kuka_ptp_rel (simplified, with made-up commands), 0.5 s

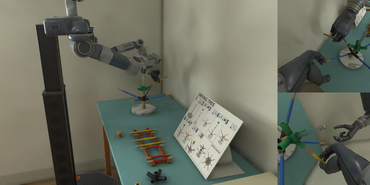R joints -17 66 -65 37 80 -45 -77, 580 223 215, 46 12 -88, -27 96 -1, 6, tips 15 35 124, 24 56 125, 6 56 125, -10 42 56, -22 42 51. L joints 57 61 -53 56 75 -90 -35, 522 396 245, -31 -19 -93, -86 48 19, 43, tips 15 -18 125, 24 -76 125, 6 -76 125, -10 -40 66, -21 -39 60. Torso joints 690. Base. Camera 158 -1484 718, 15 94 -32, 99 -17 -3

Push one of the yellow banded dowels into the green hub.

R: PTP_REL {A1 0.85, A2 -0.73, A3 -0.59, A4 1.94, A5 -1.02, A6 0.24, A7 1.41}
R: GRIP(0.0)
L: GRIP(42.8)
